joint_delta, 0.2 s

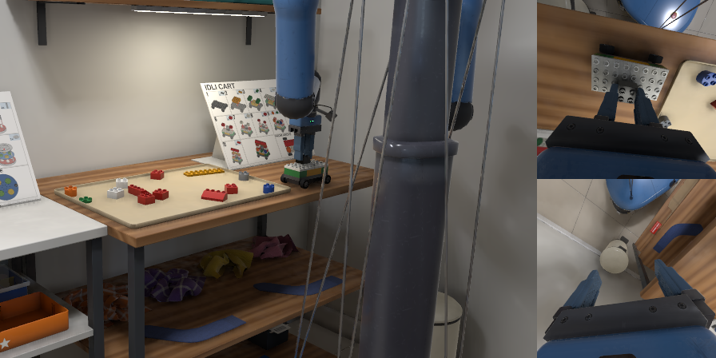R joints 20 -14 122 0 -108 0, 326 -303 115, 0 0 -100, 34 94 0, 94. L joints -30 11 89 -1 -100 53, 451 7 84, 1 1 -100, -40 91 1, 30. Torso joints 815. Base. Camera -1282 786 487, 90 -35 -25, -35 -94 4

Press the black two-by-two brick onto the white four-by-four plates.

R500501499500499500500 L503501486503508498470 B500500500
